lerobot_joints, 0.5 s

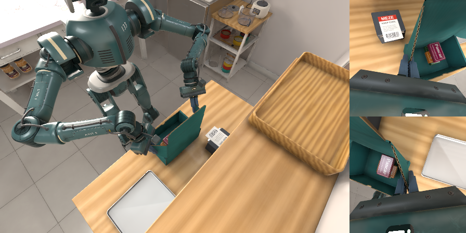R joints 80 47 -78 100 74 -73 24, 545 -175 165, 36 20 -91, 49 -87 0, 7. L joints 70 44 -75 112 51 -63 41, 534 99 160, 58 -32 -75, -49 -87 0, 3. Torso joints 450. Base. Camera 769 -320 837, -35 40 -85, 72 69 3
{"right_j1.pos": 79.7, "right_j2.pos": 47.0, "right_j3.pos": -78.3, "right_j4.pos": 100.4, "right_j5.pos": 74.3, "right_j6.pos": -72.9, "right_j7.pos": 23.9, "right_grip.pos": 6, "left_j1.pos": 69.9, "left_j2.pos": 44.0, "left_j3.pos": -74.9, "left_j4.pos": 112.3, "left_j5.pos": 51.0, "left_j6.pos": -63.4, "left_j7.pos": 41.4, "left_grip.pos": 2, "t1.pos": 450.4, "forward.pos": 0.0, "left.pos": 0.0, "turn_left.pos": 0.0}

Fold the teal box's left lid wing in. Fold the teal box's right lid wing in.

{"right_j1.pos": 79.6, "right_j2.pos": 39.1, "right_j3.pos": -80.3, "right_j4.pos": 105.9, "right_j5.pos": 59.3, "right_j6.pos": -83.9, "right_j7.pos": 65.4, "right_grip.pos": 7, "left_j1.pos": 68.9, "left_j2.pos": 28.6, "left_j3.pos": -78.0, "left_j4.pos": 113.4, "left_j5.pos": 30.2, "left_j6.pos": -89.1, "left_j7.pos": 77.3, "left_grip.pos": 4, "t1.pos": 450.6, "forward.pos": 0.0, "left.pos": 0.0, "turn_left.pos": 0.0}
